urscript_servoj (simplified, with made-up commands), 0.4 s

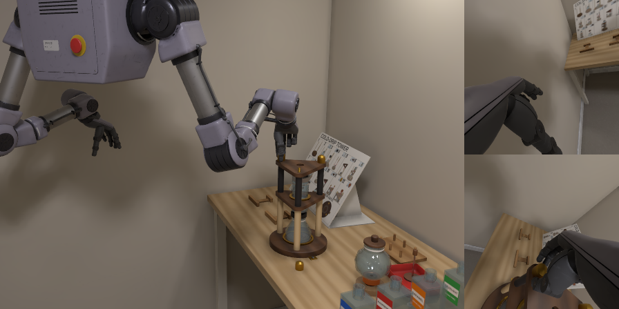R joints 5 18 108 29 -76 -16, 494 -319 301, 0 -2 -100, 93 38 0, 30, tips 14 25 124, 23 70 125, 5 69 125, -11 41 64, -27 38 59. L joints -27 14 133 7 -68 10, 333 306 291, 0 -1 -100, -100 0 0, 96, tips 15 12 123, 26 -105 124, 5 -106 125, -16 -106 122, -40 -102 103. Torso joints 777. Base. Camera -827 -835 706, 85 45 -27, 47 -88 -1
right: servoj([0.0799, 0.3141, 1.8934, 0.4978, -1.3341, -0.2737])
right: rq_move(175)
right: set_thumb([0.014, 0.025, 0.124])
right: set_index([0.023, 0.070, 0.125])
right: set_middle([0.005, 0.069, 0.125])
right: set_ring([-0.011, 0.041, 0.064])
right: set_little([-0.027, 0.038, 0.059])
left: servoj([-0.4702, 0.2517, 2.3187, 0.1278, -1.1878, 0.1808])
left: rq_move(0)
left: set_thumb([0.015, 0.012, 0.123])
left: set_index([0.026, -0.105, 0.124])
left: set_middle([0.005, -0.106, 0.125])
left: set_ring([-0.016, -0.106, 0.122])
left: set_little([-0.040, -0.102, 0.103])
set_torso([0.777])
set_base([0.000, 0.000, 0.0000])

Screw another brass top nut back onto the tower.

right: servoj([0.3184, 0.4247, 1.6000, 1.0376, -1.6815, -1.1328])
right: rq_move(197)
right: set_thumb([0.015, 0.029, 0.124])
right: set_index([0.023, 0.065, 0.125])
right: set_middle([0.005, 0.066, 0.125])
right: set_ring([-0.011, 0.040, 0.066])
right: set_little([-0.027, 0.038, 0.060])
left: servoj([-0.4698, 0.2506, 2.3187, 0.1259, -1.1886, 0.1797])
set_base([0.000, 0.000, 0.0001])
